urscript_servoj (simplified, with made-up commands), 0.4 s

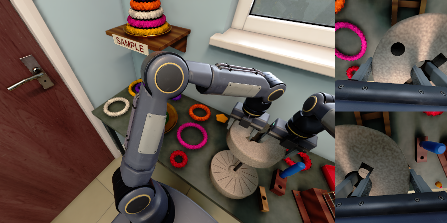R joints -44 30 -33 89 -1 69 15, 469 -106 211, 0 4 -100, -1 -100 -4, 74. L joints -24 35 10 82 -22 74 40, 470 18 210, 0 -2 -100, -1 -100 2, 74. Torso joints 524. Base. Camera 37 49 689, 53 41 -74, 62 -79 0
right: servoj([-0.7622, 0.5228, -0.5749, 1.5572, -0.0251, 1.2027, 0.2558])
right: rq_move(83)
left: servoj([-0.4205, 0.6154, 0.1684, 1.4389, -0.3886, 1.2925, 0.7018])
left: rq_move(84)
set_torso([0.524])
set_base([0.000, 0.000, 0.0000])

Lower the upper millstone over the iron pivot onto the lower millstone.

right: servoj([-0.8675, 0.3398, -0.5906, 1.8110, -0.0638, 1.1186, 0.3323])
right: rq_move(104)
left: servoj([-0.4366, 0.4659, 0.2028, 1.6957, -0.3399, 1.1758, 0.7808])
left: rq_move(104)
set_torso([0.526])
set_base([0.000, 0.000, 0.0001])
